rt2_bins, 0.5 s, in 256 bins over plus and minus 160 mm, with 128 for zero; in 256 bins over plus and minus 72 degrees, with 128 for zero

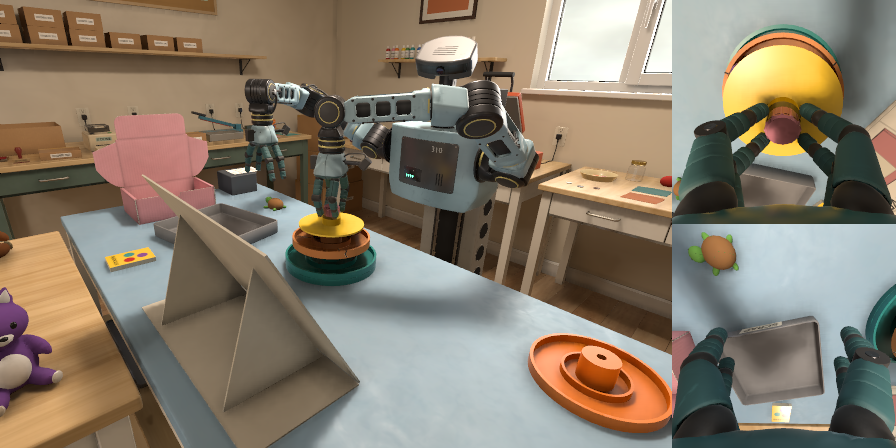R 482 -311 171, 0 0 -100, 0 100 0, 112, tips 19 -66 131, 19 66 131, -19 66 131, -19 -66 131. L 506 5 145, -1 1 -100, 88 47 0, 30, tips 18 23 131, 19 -23 130, -19 -23 131, -19 23 131. Base. Camera 1081 627 438, -64 -67 -37, -73 68 2

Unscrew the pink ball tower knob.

0 128 128 128 128 128 128 0 128 128 128 128 128 128 128 128 128 128 128 128 128 128 128 128 128 24 186 128 128 128 128 127 129 128 128 128 128 128 128 128 128 128
